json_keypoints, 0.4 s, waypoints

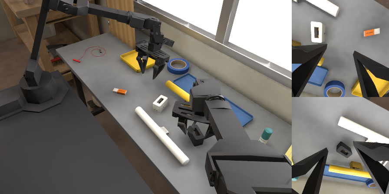R 379 -91 123, 9 5 -99, -56 83 -1, 56. L 449 242 123, -17 -5 -98, -16 99 -2, 58. Camera 0 -352 677, 43 60 -68, 80 -60 -1
{"right": {"points": [368.2, -96.8, 242.1, 400.2, -122.6, 123.1, 357.3, -59.8, 122.3]}, "left": {"points": [469.8, 247.5, 241.0, 442.9, 280.2, 122.2, 455.5, 203.2, 123.7]}}

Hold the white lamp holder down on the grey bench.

{"right": {"points": [344.1, -95.4, 208.1, 392.8, -98.8, 92.0, 327.4, -59.4, 88.6]}, "left": {"points": [477.5, 185.5, 202.1, 438.6, 214.7, 85.6, 460.2, 139.8, 85.7]}}
